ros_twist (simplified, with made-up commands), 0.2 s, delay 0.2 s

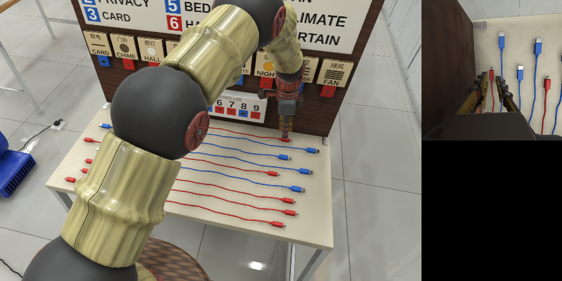R 719 -306 58, 6 -13 -99, -100 5 -7, 21. Camera -42 -175 820, 66 12 -74, 17 -99 -1

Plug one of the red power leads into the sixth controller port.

twist: {linear: {x: 0.005, y: 0.004, z: -0.050}, angular: {x: -0.04, y: -0.01, z: -0.04}}
gripper: {position: 0.021}
